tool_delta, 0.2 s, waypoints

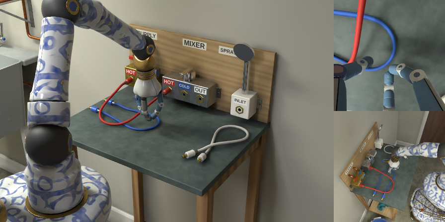R -60 708 1346, 7 100 7, 66 1 -75, 23, tips 0 -41 147, 7 4 147, -8 4 147. Base. Camera 763, 0 46 89, 100 1 0

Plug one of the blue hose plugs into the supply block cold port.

R506507521500500500499t500500500i499500500m501500500 B500500500
